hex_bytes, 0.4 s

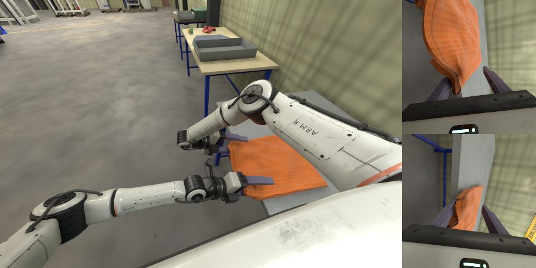R 176 496 366, 92 36 15, 35 -93 6, 77. L 219 496 180, 92 36 15, 35 -93 6, 84. Base. Head -17 49. Camera 1338, 0 75 66, 100 0 0

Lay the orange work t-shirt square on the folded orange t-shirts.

80474C7C27F97F780097C80276E7E780080080097C800800800800800
